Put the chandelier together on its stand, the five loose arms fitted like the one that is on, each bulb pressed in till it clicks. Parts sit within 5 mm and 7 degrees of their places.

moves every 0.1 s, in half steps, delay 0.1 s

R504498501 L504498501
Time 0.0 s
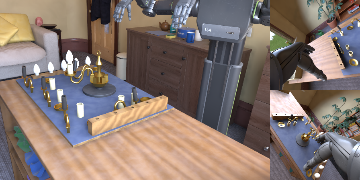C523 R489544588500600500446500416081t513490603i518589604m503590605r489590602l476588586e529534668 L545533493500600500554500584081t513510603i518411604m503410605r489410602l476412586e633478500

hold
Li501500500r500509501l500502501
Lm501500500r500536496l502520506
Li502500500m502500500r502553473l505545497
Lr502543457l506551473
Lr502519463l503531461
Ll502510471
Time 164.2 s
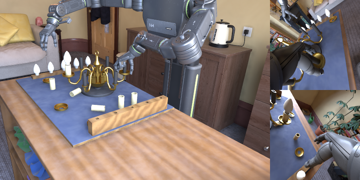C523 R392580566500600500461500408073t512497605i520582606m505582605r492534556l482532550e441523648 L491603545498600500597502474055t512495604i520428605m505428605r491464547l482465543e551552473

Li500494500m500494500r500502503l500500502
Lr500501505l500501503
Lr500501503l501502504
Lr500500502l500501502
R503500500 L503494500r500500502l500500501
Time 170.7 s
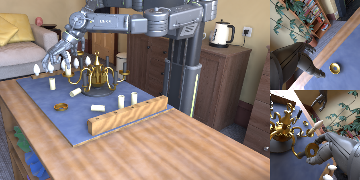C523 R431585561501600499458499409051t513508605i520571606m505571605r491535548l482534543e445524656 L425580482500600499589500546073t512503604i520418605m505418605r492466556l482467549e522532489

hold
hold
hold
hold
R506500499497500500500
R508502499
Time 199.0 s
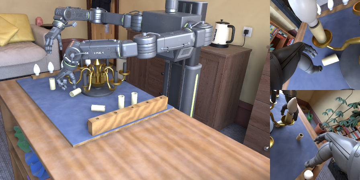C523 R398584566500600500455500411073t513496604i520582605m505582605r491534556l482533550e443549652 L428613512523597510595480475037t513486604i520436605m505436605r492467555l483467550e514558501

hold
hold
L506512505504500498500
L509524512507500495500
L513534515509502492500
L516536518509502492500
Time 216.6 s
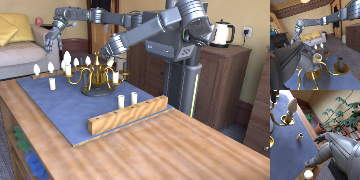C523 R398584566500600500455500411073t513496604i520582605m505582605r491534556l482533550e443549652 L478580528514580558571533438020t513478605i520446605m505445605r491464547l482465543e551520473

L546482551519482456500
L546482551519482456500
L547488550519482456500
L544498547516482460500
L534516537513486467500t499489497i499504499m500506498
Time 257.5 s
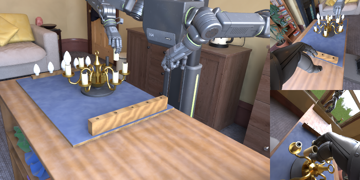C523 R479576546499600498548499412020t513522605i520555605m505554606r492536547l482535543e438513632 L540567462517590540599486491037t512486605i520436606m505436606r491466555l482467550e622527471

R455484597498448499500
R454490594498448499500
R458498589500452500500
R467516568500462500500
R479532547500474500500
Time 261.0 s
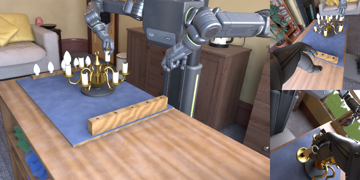C523 R467587570498600495582499442020t512522605i520555605m505554606r492536547l482535543e446531656 L540567462517590540599486491037t512486605i520436606m505436606r491466555l482467550e622527471

R502544501t500510498i500496499m500495498
R502528501t500503500i500499500m500498500
R502516501t500499500i500501500m500501500
Rt500499500i500502500m500501500
Rt500499500i500502500m500502500
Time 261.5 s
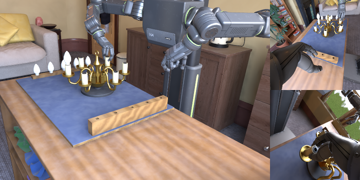C523 R467594569498600495582499442023t512521605i520557605m505555606r492536547l482535543e445532654 L540567462517590540599486491037t512486605i520436606m505436606r491466555l482467550e622527471

Rt500498500i500503500m500503500
Rt500495500i500505500m500507500r500500501l500499501
Rt500494499i500506500m500508499r500499504l500500502
Ri500504500m500505499r500499503l500499503
Rt500498500r500499505l501498505
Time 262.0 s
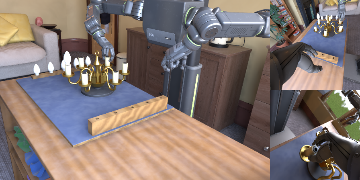C523 R467594569498600495582499442035t512516604i520563605m505563605r492535550l481535544e444532654 L540567462517590540599486491037t512486605i520436606m505436606r491466555l482467550e622527471

Rr500499504
R502496501r500499504l500500502
R502478501r500500502l500500501
R501458506500502500500t500498500i500503500m500503500l500500501
R486446517500510500500t500494500i500506500m500506500r500500501
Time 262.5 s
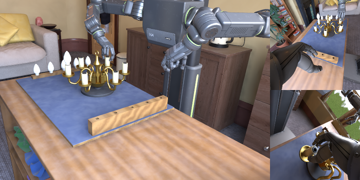C523 R467593569498600495582499442037t512514605i520564605m505564605r492534555l482533549e445532654 L540567462517590540599486491037t512486605i520436606m505436606r491466555l482467550e622527471

R469444529501522498500
R451460543501534498500l500500501
R438480550501542498500
R431498555501546498500
R427506557502548497500
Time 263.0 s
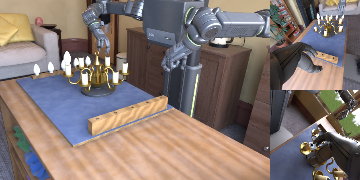C523 R459585576498600496570498428049t512509605i520570605m505570605r492534556l482533550e452535664 L540567462517590540599486491037t512486605i520436606m505436606r491466555l482467550e622527471

R429510558502548497500
R426510559501548498500
R426512559501548498500
R426514559501548498500e547526531
R429516558501548498500
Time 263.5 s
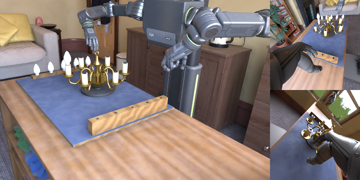C523 R444587587500600497542497409049t512508605i520570605m505570605r492534556l482533550e463540674 L540567462517590540599486491037t512486605i520436606m505436606r491466555l482467550e622527471

R427518557503548500500
R427518557503550500500
R427520557503550500500
R429522558503550500500
R429524558503548500500e521508512
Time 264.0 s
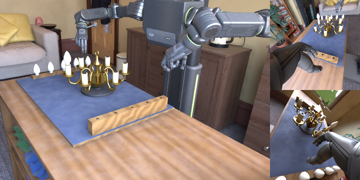C523 R429590598500600498510498401049t512508605i520570605m505570605r492534556l482533550e470544679 L540567462517590540599486491037t512486605i520436606m505436606r491466555l482467550e622527471

R431528555503546500500e515512507
R435534551503544500500e509506505
R449542539502534501500e504506501
R466544527502522501500
R483534515
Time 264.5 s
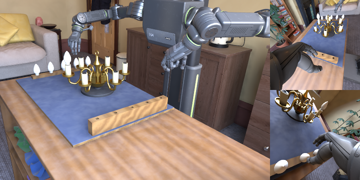C523 R416597608501600500481500402049t512508605i520570605m505570605r492534556l482533550e473545680 L539567462517590540599486491037t512486605i520436606m505436606r491466555l482467550e622527471

hold
hold
R502502501500502500500
hold
hold
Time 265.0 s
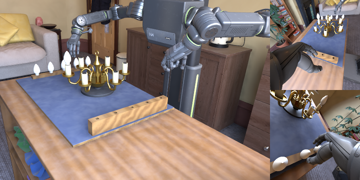C523 R415601609500600500478500403049t512508605i520570605m505570605r492534556l482533550e473545680 L540567462517590540599486491037t512486605i520436606m505436606r491466555l482467550e622527471

R502514501499500502500
R502530501
R502544501
R502550501t501503500i500497500m500497500
R502548501t501505500i500495500m500495500
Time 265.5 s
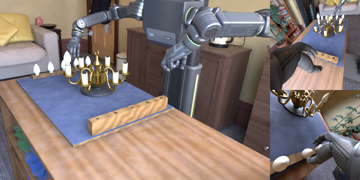C523 R415605609500600499477499403049t512509605i520570605m505570605r492534556l482533550e472545680 L540567462517590540599486491037t512486605i520436606m505436606r491466555l482467550e622527471

R502542501i500495500
R502528501t500505500i500495500m500495500e487488495
Rt500504500i500495500m500495500e488486496
Rt500504500i500495500m500495500
Rt500504500i500495500m500495500
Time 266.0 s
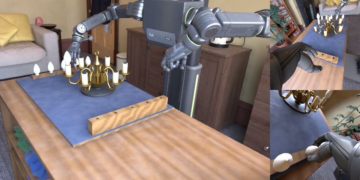C523 R415612609500600499477499403034t513515605i520562605m505562605r492534556l482533550e470544679 L539567462517590540599486491037t512486605i520436606m505436606r491466555l482467550e622527471

Rt500505500i500495500m500495500
Rt500505500i500495500m500495500
Rt500502500i500495500m500495500
Rt500505499i499498500m500499500
Rt501512497i499496498m500497498r500500498l501500498
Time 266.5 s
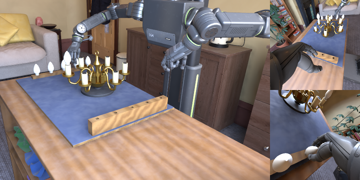C523 R415612609500600499477499403025t513518605i520556606m505556606r492534556l482533550e470543678 L540567462517590540599486491037t512486605i520436606m505436606r491466555l482467550e622528471

Rt501519495i499493498m500494497
R502496501t501519494i499491497m500492496r500500497
R503480500t501518495i499490498m500490497l500500498
R505462494499498502500i498490497r500500498
R514444473499490502500r500500498l500500498
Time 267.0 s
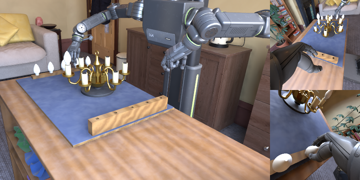C523 R415612609500600499477499403023t513521604i520557605m505557605r492534553l482533548e470543679 L539567462517590540599486491037t512486605i520436606m505436606r491466555l482467550e622528471

R526430447499480502500t502518495r500500498l501501498
R537424420500470500500i499491497m499491496r500500498
R547424405500464500500r500500498l500500498
R556426399500460500500
R566430399499460502500t502517495i499491498m500492497r500501498l500500498
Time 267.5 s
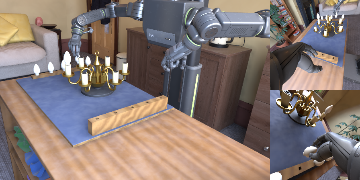C523 R421597596499600499493499400018t513523604i520554605m505554604r492533550l482534545e467541677 L539567462517590540599486491037t512486605i520436606m505436606r491466555l482467550e622528471

R578436404499458502500
R592442409499456502500
R602450415500456500500
R610458421500454500500m500493497r499501499l500501500
R615464428500454500500
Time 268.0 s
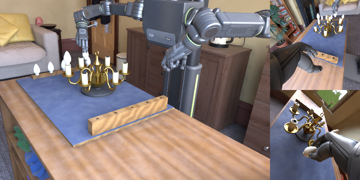C523 R437586577498600499523500403018t513523604i520554605m505554605r492534548l482534543e457537670 L540567462517590540599486491037t512486605i520436606m505436606r491466555l482467550e622528471

R620466431500454500500e449472442
R621466433500456500500e445462431 Le499494502
R621468433500456500500e442456419
R621468433500456500500e440450407
R621468433500456500500
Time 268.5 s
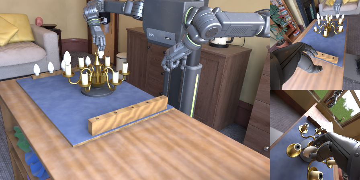C523 R460579563498600499551501414018t513523604i520554605m505554605r491535547l482535543e447531658 L540567462517590540599486491037t512486605i520436606m505436606r491466555l482467550e622527471

R621468433500456500500
R621468433500456500500
R617476435500456500500e463446356
R609486438500460500500
R581508455500470500500
